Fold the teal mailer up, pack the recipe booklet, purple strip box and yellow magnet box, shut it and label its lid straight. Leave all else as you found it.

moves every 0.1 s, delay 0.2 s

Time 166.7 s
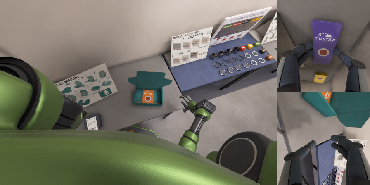C567 R590714324466564569471423558039t500471645i512527647m488527646e553652227 L332745315492598520407500463050t500534645i512467646m488467647e418645277

hold
Lt500485497i500512498m500512498
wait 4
L501487498501500500500
L500473498503500500500
L500459497509501500500
L501453495511502502500
L502444489502505508500
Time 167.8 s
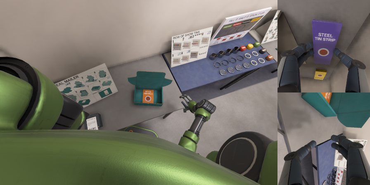C567 R590714324466564568471424558039t500471645i512527647m488527646e554652226 L332739315492597522407501462050t500534645i512467646m488467647e421646276

L501435483488508515500
L502427478476509520500
L503423476470509522500
L507422477471506521500
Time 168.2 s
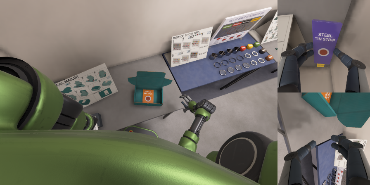C567 R590714324466564569471423558039t500471645i512527647m488527646e554652227 L332720311483596520405490469050t500534645i512467646m488467647e433651269

L510421478474503520500
L513421478477501520500
L514421478478500520500
L518422480480499519500
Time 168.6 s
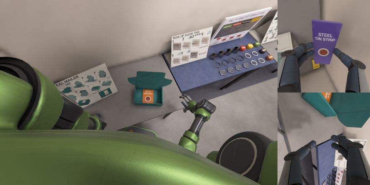C567 R590714324466564568471424558039t500471645i512527647m488527646e553652226 L334692302460591490410459484050t500534645i512467646m488467647e444652265

L523422483481498518500
L527423486483497517500
L530425489484498516500
L533428496484499515500
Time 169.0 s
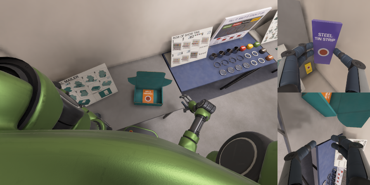C567 R590714324466564569471423558039t500471645i512527647m488527646e553652227 L340664296441575470422437496050t500534645i512467646m488467647e451653261

L536433503485501513500
L533446512488503510500i500513498m500513497
L528460518490505506500
L522474523493506504500
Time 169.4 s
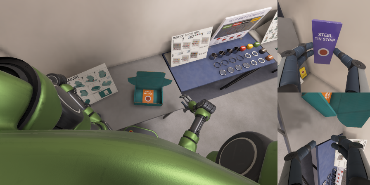C567 R590714324466564569471423558039t500471645i512527647m488527646e553652227 L351639295430557458434425509050t500534645i512467646m488467647e455653257

L519482527494507502500
L521488538496511500500
L525492550498514498500
L530496561501517497500
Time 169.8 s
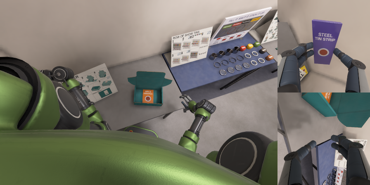C567 R590714324466564569471423558039t500471645i512527647m488527646e553652227 L359630303424550459439424520050t500534645i512467647m488467647e454653257

L534500567504519495500
L539503569507520494500
L543504568511520493500
L548504564515519491500
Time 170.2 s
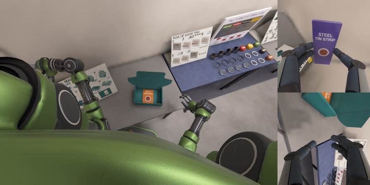C567 R590714324466564569471423558039t500471645i512527647m488527646e553652227 L370629325419554476441426532050t500534645i512467647m488467647e451653261

L553502559519518489500
L559500553524516487500
L564498546527515485500
L569496539530513482500
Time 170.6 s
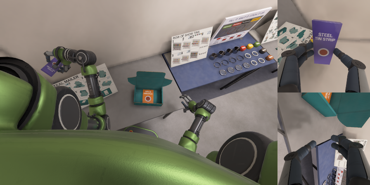C567 R590714324466564568471424558039t500471645i512527647m488527646e553652226 L387630349423564504441426532050t500534645i512467647m488467647e450653267

L572495532532511479500
L576494525533509476500
L578495518534507474500
L579498510532506471500
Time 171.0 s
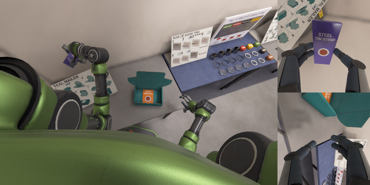C567 R589714324466564569471423558039t500471645i512527647m488527646e553652226 L412630363441570539429431515050t500534645i512467647m488467647e452652269

L579502503530505469500
L579510497526504469500
L578518493521503470500
L574529489514503473500
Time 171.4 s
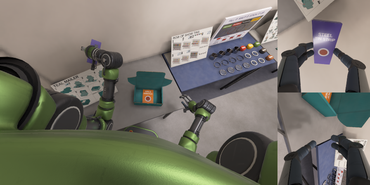C567 R589714324466564569471423558039t500471645i512527647m488527646e553652226 L440629368468564569410456498050t500534645i512467647m488467647e453653265

L569538486509503476500
L564546482504504479500
L560551479500504482500
L553556474497504486500
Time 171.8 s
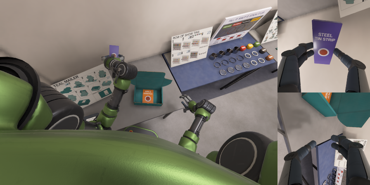C567 R589714324466564569471423558039t500471645i512527647m488527646e553652227 L467639365489558581401486496050t500534645i512467647m488467647e450653259

L547560471494504490500
L541563467492504492500
L537565465491504494500
L530566462491503496500
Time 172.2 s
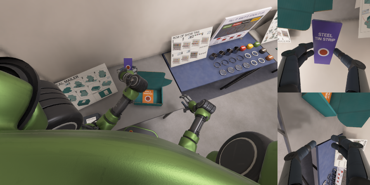C567 R589714324466564569471423558039t500471645i512527647m488527646e553652227 L486659356502561579400502501050t500534645i512467647m488467647e445652254

L522567458490503499500
L515566456490502500500
L511564456490502501500
L507556461491502502500
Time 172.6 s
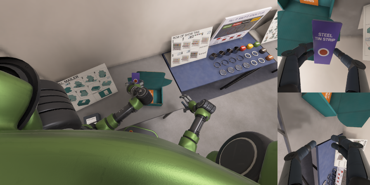C567 R589714324466564569471423558039t500471645i512527647m488527646e553652227 L496683343507569572400506504050t500534645i512467647m488467647e441652253

L505544468493502502500
L503527480495501501500
hold
hold
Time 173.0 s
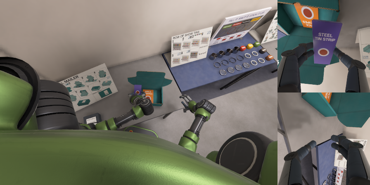C567 R589714324466564569471423558039t500471645i512527647m488527646e553652227 L500702330507576565400504506050t500534645i512467647m488467647e437652253

hold
hold
hold
B499504500
B497508500
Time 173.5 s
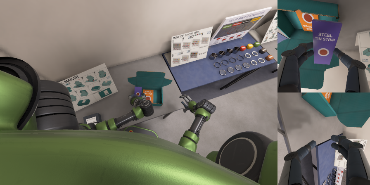C567 R589714324466564569471423558039t500471645i512527647m488527646e553652227 L500704329507577564400504506050t500534645i512467647m488467647e437652253

B497507500
hold
hold
L502500499
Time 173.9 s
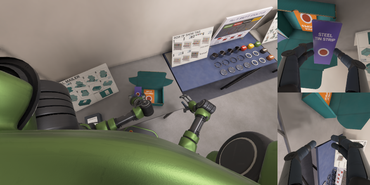C567 R590714324466564569471423558039t500471645i512527647m488527646e554652227 L500703329507577564400504506050t500534645i512467647m488467647e438652253

hold
hold
hold
hold
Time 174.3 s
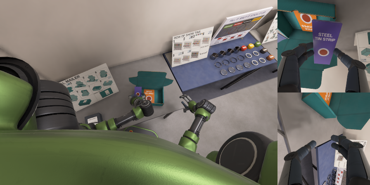C567 R589714324466564569471423558039t500471645i512527647m488527646e552652227 L499704329507577564400504506050t500534645i512467647m488467647e436651253

L507505502498500500500
L517511506496500501500
L530518510492500502500
L538521514490500503500
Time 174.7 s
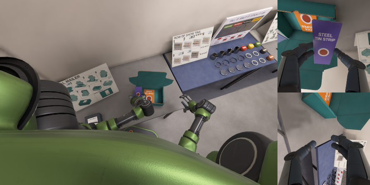C567 R590714324466564569471423558039t500471645i512527647m488527646e554652227 L501705329507578563400504506050t500534645i512467647m488467647e438652254

L543521516488500503500
L544518517488500503500
L539513515489500502500
L531508512491500501500
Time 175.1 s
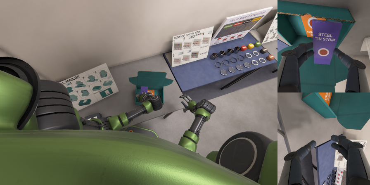C567 R589714324466564569471423558039t500471645i512527647m488527646e553652227 L514712334504585553400501505050t500534645i512467647m488467647e452653261

L518504507
L508501502
hold
hold
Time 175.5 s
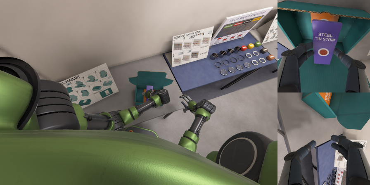C567 R589714324466564569471423558039t500471645i512527647m488527646e552652226 L524716338502590544400500505050t500534645i512467647m488467647e466651269

hold
L499510507496500500500
L499522514492500500500
L499533514487500501500
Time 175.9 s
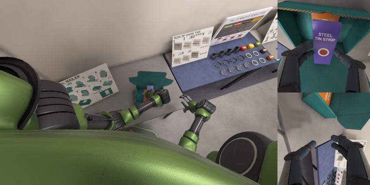C567 R589714324466564569471423558039t500471645i512527647m488527646e553652227 L525716338502590544400500505050t500534645i512467647m488467647e467651270

L499537508485500501500
L500536502485500501500
L499532500488500500500
L499526499492500500500
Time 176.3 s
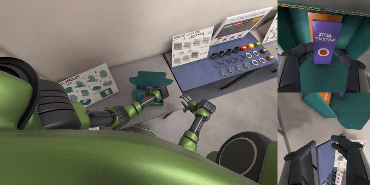C567 R589714324466564569471423558039t500471645i512527647m488527646e553652226 L524728342501595530400500505050t500534645i512467647m488467647e473649276

L499522499
L499519499
L499517499
L499511499
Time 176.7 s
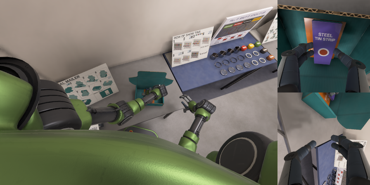C567 R589714324466564569471423558039t500471645i512527647m488527646e553652226 L524738342501598521400500505050t500534645i512467647m488467647e479646282

hold
hold
hold
L499501499t500489498i500510498m500510498
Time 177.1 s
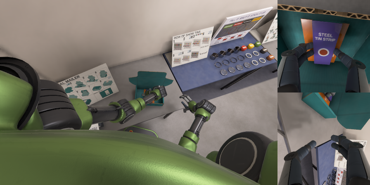C567 R589714324466564569471423558039t500471645i512527647m488527646e553652226 L524741342501598521400500505050t500534645i512467646m488467646e481645284

Lt500496500i500503500m500503500
Lt500501500i500499500m500499500
Lt500502500i500497500m500498500
Lt500503500i500496500m500497500
Lt500504500i500495500m500496500
Lt500509500i500488501m500491500
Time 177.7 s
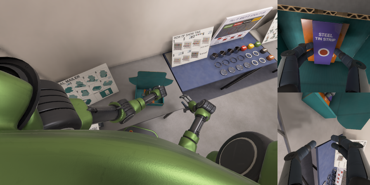C567 R589714324466564569471423558039t500471645i512527647m488527646e553652227 L525741342501598521400500505054t500536645i512466646m488465647e482645284

Li500487501
Lt500505500i500486501
Li500488500
hold
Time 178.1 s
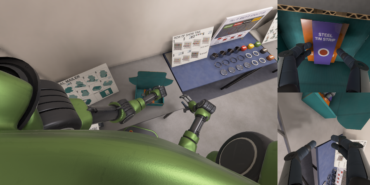C567 R589714324466564569471423558039t500471645i512527647m488527646e553652227 L525741342501598521400500505069t500544645i512459646m488458647e482645284

Li500493500
hold
Li500497500
Li500498500
Li500499500
Li500500501
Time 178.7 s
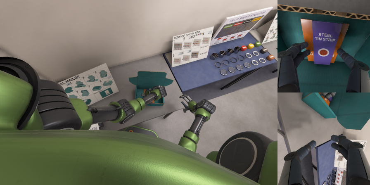C567 R589714324466564569471423558039t500471645i512527647m488527646e553652227 L525742342502598521400501505074t500545645i512452646m488456647e481645284

Li500501501
R499497498 L499498499i500502501
R497488494499500499500 L499485499501500500500i500502500
R495476487 L499471499503500500500i500503500
R492462479497499499500 L499458499508500500500i500503500
R490452471497499498500 L498453497514500499500
R488447468496500498500 L496453497518498497500
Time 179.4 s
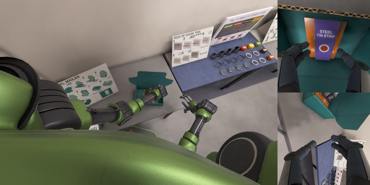C567 R588709321466565568471424558039t500471645i512527647m488527646e551652224 L524735342502597523400501505073t500545645i512454647m488456647e479646281

R487447467496500498500 L493457498519495495500
R488454470 L490466500517491492500
R489464476497500499500 L487474501514488488500
R493478486 L484478501511485485500
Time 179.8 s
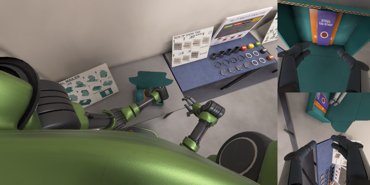C567 R585691310468569565469428562039t500471645i512527647m488527646e546651218 L524720342504591542400504502072t500545645i512455647m488456647e470650273

R496489493 L480477501511482482500
L473472499512477479500
L467465497514473475500
L462459493514471473500
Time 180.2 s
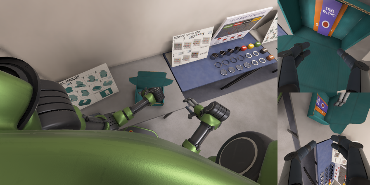C567 R583684305469571563469429564039t500471645i512527647m488527646e543650214 L518711343511582556404523485072t500545645i512455647m488456647e460652266

L459455490514470473500
L457454488514468474500
L457454487514467475500
L458456487513466476500
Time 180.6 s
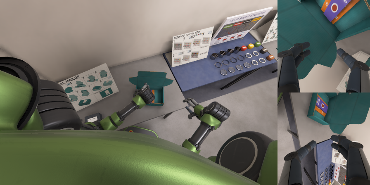C567 R583684305469571563469429563039t500471645i512527647m488527646e543650215 L505696341512567573427556461072t500545645i512455647m488456647e445653256

L461459490512466476500
L466466495511467477500
L473474500509469478500
L481483505507474482500
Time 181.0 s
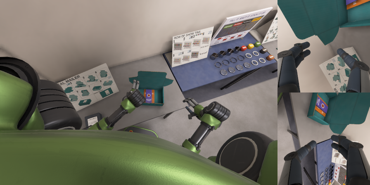C567 R583684305469571563469429563039t500471645i512527647m488527646e543650215 L490681338497553585467579449072t500545645i512455647m488456647e433650246

L488490509505480485500
R500500500 L491494514504481486500
L492496521504480483500
L489497532504475479500
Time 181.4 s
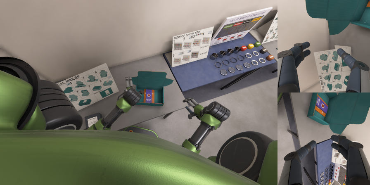C567 R583684305469571563468429563039t500471645i512527647m488527646e543650215 L483675340482549585501587451072t500545645i512455647m488456647e432649242

L485498542505472475500
L477498550505469472500
L469497553506469471500
L458496552506468471500
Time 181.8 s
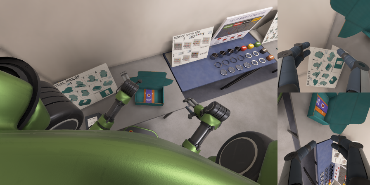C567 R583684306469571563469429563039t500471645i512527647m488527646e543650215 L479674352469551580538584461072t500545645i512455647m488456647e439651245

L448494547506468472500
L438493538506468472500
L431493527506468472500
L426494513506467473500
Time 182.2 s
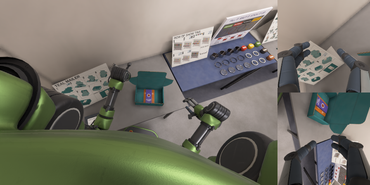C567 R583684305469571563469429563039t500471645i512527647m488527646e543650215 L463673369459559569575565489072t500545645i512455647m488456647e448652252

L424495501506467473500
L426496485505467473500
L430497472505467473500
L438498459504467473500
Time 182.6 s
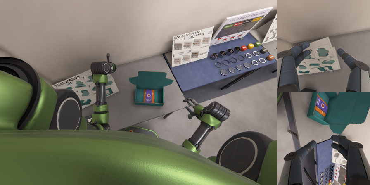C567 R583684305469571563468429563039t500471645i512527647m488527646e543650214 L438672373456570556590536527072t500545645i512455647m488456647e451653256

L446499449503467472500
L458498441503468472500
L469496438503469472500
L480494442503472475500
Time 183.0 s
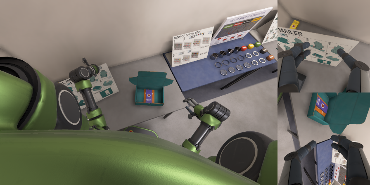C567 R583684305469571563468429563039t500471645i512527647m488527646e544650215 L416671359463582543578503562072t500545645i512455647m488456647e456652250

L488494451503477479500
L495496469502486487500
L498499485
hold
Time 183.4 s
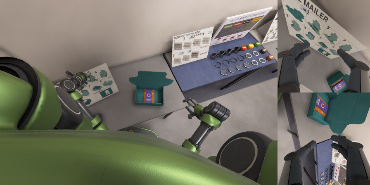C567 R583684306469571563468429563039t500471645i512527647m488527646e543650215 L409670340476590537552480583072t500545645i512455647m488456647e466650244

hold
hold
B500501501
B496508506
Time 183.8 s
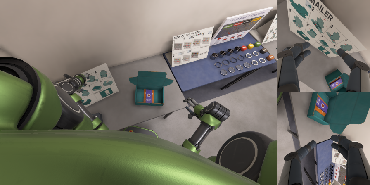C567 R583684305469571563468429563039t500471645i512527647m488527646e543650215 L409670338478591536549478585072t500545645i512455647m488456647e468650242

B490520515
B483534524
B478544532
B474549536
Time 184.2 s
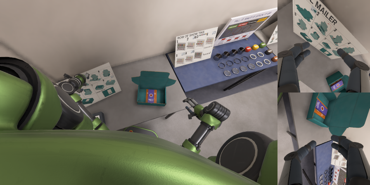C567 R581684305468571563469429563039t500471645i512527647m488527646e541650214 L407669337477590536549479585072t500545645i512455647m488456647e466649242

B474549536
B478543531
B484533524
B490519515
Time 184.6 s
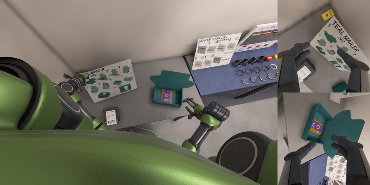C567 R584683305469571563468430563039t500471645i512527647m488527646e548649214 L410670338478591536549478585072t500545645i512455647m488456647e474650243

hold
hold
hold
hold
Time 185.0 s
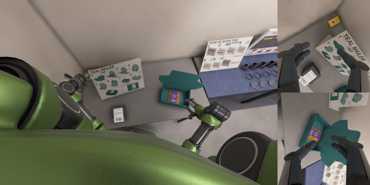C567 R585683305469571563468429563039t500471645i512527647m488527646e545650216 L411670338478591536549478584072t500545645i512455647m488456647e470649242

hold
hold
hold
hold
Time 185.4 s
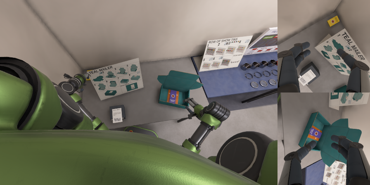C567 R583684305469571563469429563039t500471645i512527647m488527646e543650215 L409670338477591536549479585072t500545645i512455647m488456647e468650242

hold
hold
R501503500e500503500 L501503500e500503500
R499510499e500510500 L499510499e500510500
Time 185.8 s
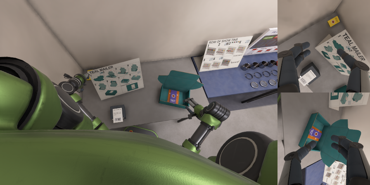C567 R583684305469571563468429563039t500471645i512527647m488527646e543650215 L409670338478591536549479584072t500545645i512455647m488456647e468650242

R499519499e500518500 L499520499e500518500
R499527499e499523499 L499527499e501523499
R500529499e499525499 L500530499e501525499
R500528499e500525499 L500528499e501525499
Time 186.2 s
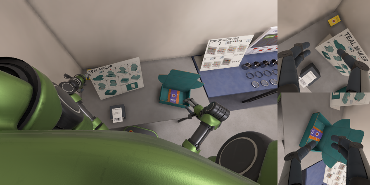C567 R583684305469571563468429563039t500471645i512527647m488527646e543648215 L409670338478591536549479585072t500545645i512455647m488456647e468648242

R500526499e500525500 L500525499e500525500
R500525500e500525500 L500524500e500525500
R500523500e500525500 L500523500e500525500
R500518500e501525501 L500519499e499525501
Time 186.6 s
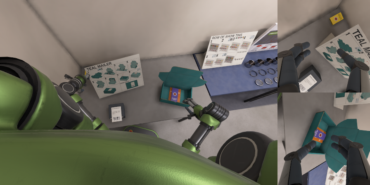C567 R583685305469571563469429563039t500471645i512527647m488527646e543648214 L409672338478591536549479585072t500545645i512455647m488456647e468648242

R500510499e501518501 Le499518502
hold
L500500500
hold
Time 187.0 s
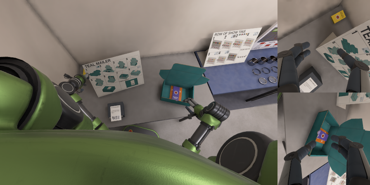C567 R583684305469571563468429563039t500471645i512527647m488527646e543649215 L409670338478591536549479584072t500545645i512455647m488456647e468649242

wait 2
L491507501t500496500i500504500m500504500
L482516503t500488500i500512500m500512500
L473530505t500488500m500512500
L469541506t500488500i500512500m500512500
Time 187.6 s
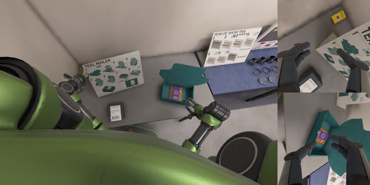C567 R583684305469571563468429563039t500471645i512527647m488527646e543650215 L408671338478591536549479584068t500543645i512457647m488458647e468650243

L467552507t500488500i500513500m500512500
L468557507t500488500i500513500m500512500
L472559506t500488500i500513500m500512500
L476557504500499501500t500497500i500502499m500502500
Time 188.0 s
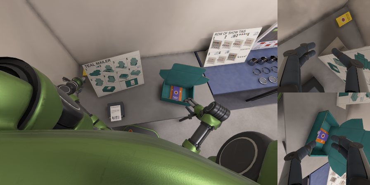C567 R583684305469571563468429563039t500471645i512527647m488527646e543650215 L397686341478591536549479584038t500528645i512472647m488473647e465651248

L481549503t500495499i500505499m500504499
L486539501t500497500i500504500m500504500
L492524500t500495500m500505500
Li500504500m500504500
